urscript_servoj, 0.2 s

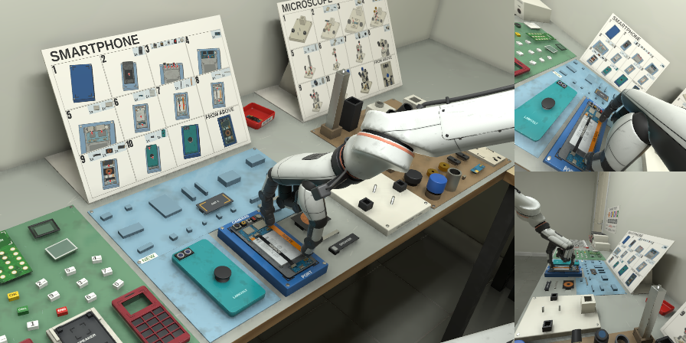R joints -51 -9 128 -45 37 46, 407 346 55, 0 0 -100, 94 34 0, 50, tips 21 18 177, 21 115 178, 9 64 89, -14 60 80, -31 59 72. Torso joints 292. Base. Camera -299 764 740, 74 -36 -57, -36 -93 11
servoj([-0.8848, -0.1533, 2.2410, -0.7823, 0.6544, 0.8075])
rq_move(161)
set_thumb([0.021, 0.018, 0.177])
set_index([0.021, 0.115, 0.178])
set_middle([0.009, 0.064, 0.089])
set_ring([-0.014, 0.060, 0.080])
set_little([-0.031, 0.059, 0.072])
set_torso([0.292])
set_base([0.000, 0.000, 0.0000])

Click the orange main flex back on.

servoj([-0.8818, -0.1502, 2.2454, -0.7833, 0.6442, 0.8148])
rq_move(190)
set_thumb([0.022, 0.031, 0.176])
set_index([0.022, 0.102, 0.177])
set_ring([-0.014, 0.060, 0.079])
set_little([-0.030, 0.059, 0.072])
